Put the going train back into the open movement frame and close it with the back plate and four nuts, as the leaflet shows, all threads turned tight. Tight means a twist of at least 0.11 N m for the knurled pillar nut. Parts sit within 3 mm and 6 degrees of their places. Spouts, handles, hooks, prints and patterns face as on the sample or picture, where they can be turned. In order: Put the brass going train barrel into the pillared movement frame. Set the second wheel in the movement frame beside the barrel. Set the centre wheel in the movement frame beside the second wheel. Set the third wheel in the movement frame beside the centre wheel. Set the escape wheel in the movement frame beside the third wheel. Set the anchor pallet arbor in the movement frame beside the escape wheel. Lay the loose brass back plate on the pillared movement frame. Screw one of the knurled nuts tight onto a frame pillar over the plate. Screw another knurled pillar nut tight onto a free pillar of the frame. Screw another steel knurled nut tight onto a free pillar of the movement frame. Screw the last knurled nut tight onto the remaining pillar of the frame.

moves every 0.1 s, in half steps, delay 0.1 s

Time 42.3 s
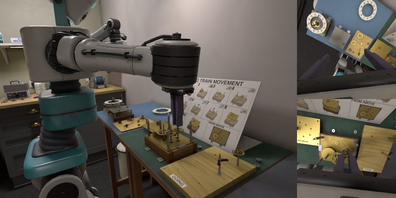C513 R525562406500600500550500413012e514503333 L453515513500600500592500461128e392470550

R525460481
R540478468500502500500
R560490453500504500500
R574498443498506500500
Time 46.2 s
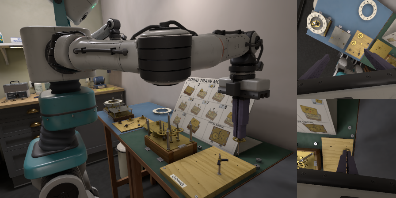C513 R567559373501600500542500409003e509499324 L453515513500600500592500461128e392470550

R483420516
R465444531
R450466549
R439484561
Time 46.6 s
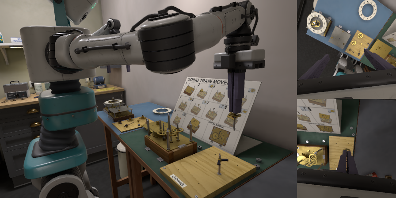C513 R562542377501600500542500409003e510495326 L453515513500600500592500461128e392470550

R432494567500500502500
R426500568
R426502570e515498524
R426502570
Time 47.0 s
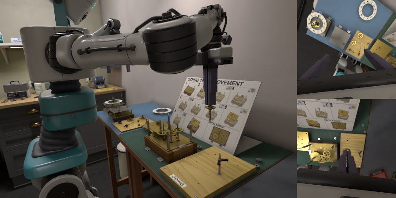C513 R548540391501600500542499409003e513496329 L453515513500600500592500461128e392470550

R428500569
R431506565
R440518557e517490533
R455538541
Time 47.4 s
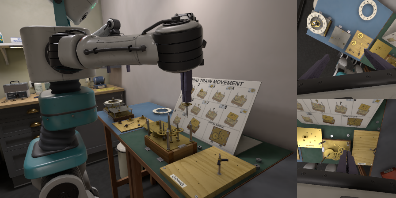C513 R532540406501600500542499409003e517496337 L453515513500600500592500461128e392470550

R471554528
R486564513
R496560503
R502546500
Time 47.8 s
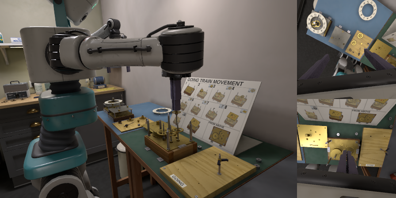C513 R525552413500600500542500409003e518498340 L453515513500600500592500461128e392470550

R502530500
R500514500
R500504500
hold
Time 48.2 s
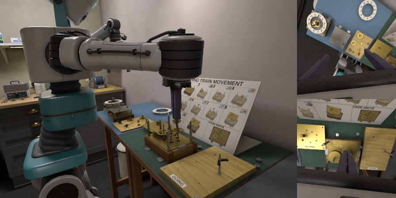C513 R525559413500600500542500409003e518501339 L453515513500600500592500461128e392470550

R500500500
hold
R500506500
R500512500
R500516498
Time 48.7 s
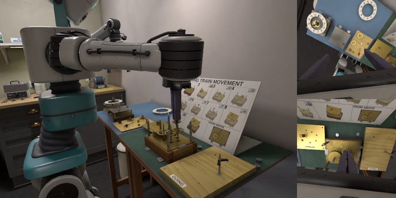C513 R525560413500600500542500409003e518501339 L453515513500600500592500461128e392470550

R500516498
R500512500
R500510500
R500510500
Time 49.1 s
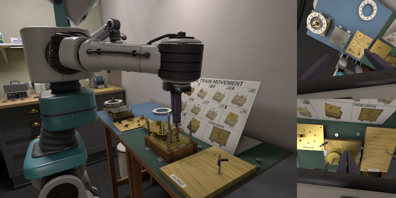C513 R525563413500600500542500409003e517502339 L453515513500600500592500461128e392470550

R500508500
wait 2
R500500500500500500510
R500500500500500500509
hold
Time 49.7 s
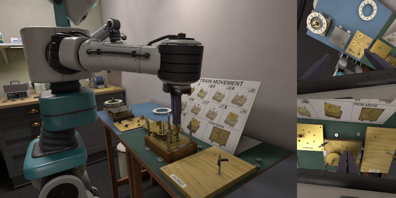C513 R525564413500600500542500409003e517503338 L453515513500600500592500461128e392470550

hold
hold
hold
hold
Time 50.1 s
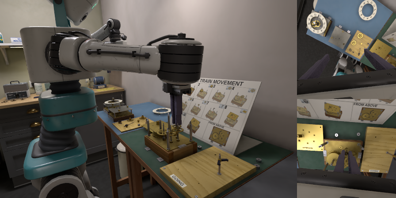C513 R525564413500600500542500409012e517503338 L453515513500600500592500461128e392470550

hold
R500488500
R500476500
R503460495
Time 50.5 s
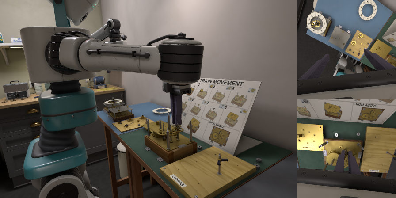C513 R525562413500600500542500409012e517502339 L453515513500600500592500461128e392470550

R507452486
R516464466
R526482446e479480457
R537494428
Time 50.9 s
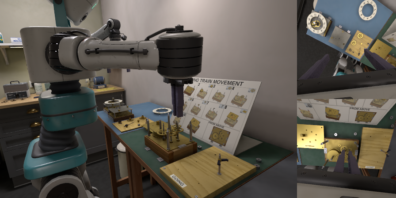C513 R528554408500600500542500409012e515498333 L453515513500600500592500461128e392470550

R543498416
R545500409
R545502408
R545500409
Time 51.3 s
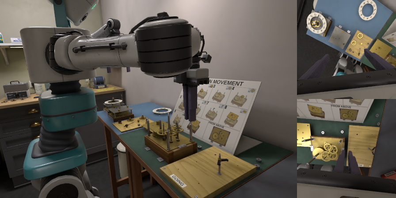C513 R537554389500600500542501409012e505496319 L453515513500600500592500461128e392470550

R546502411
R541510417
R535522428
R525540450
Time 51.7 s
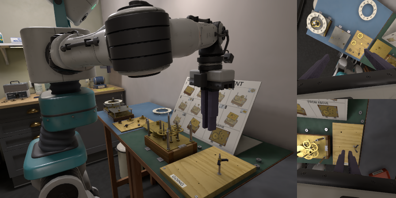C513 R545555371500600501542501409012e499495313 L453515513500600500592500461128e392471550

R515554471
R507546486
R502532498
R500516500
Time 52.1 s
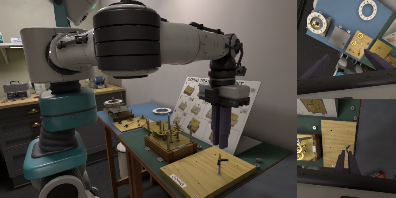C513 R549565364500600500542500409012e496495310 L453515513500600500592500461128e392471550

hold
hold
hold
R498512502
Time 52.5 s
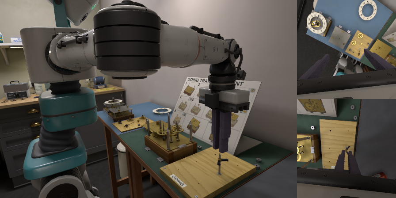C513 R549567364500600500542500409012e496496310 L453515513500600500592500461128e392470550

R498524502
R500528500
R500526500
R500516500
